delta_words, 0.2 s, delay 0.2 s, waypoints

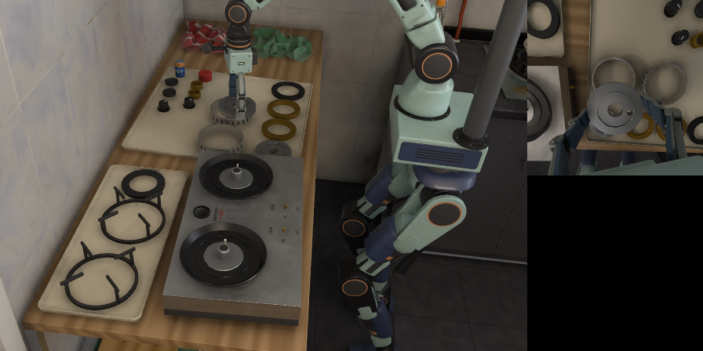R -34 840 1366, -1 100 1, -20 -1 98, 106. Base. Camera 1785, 3 62 78, 100 -5 0

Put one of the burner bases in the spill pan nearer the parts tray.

R right 4 up 10 near 115 tipnear 1 ccw 3 close 7 B500500500
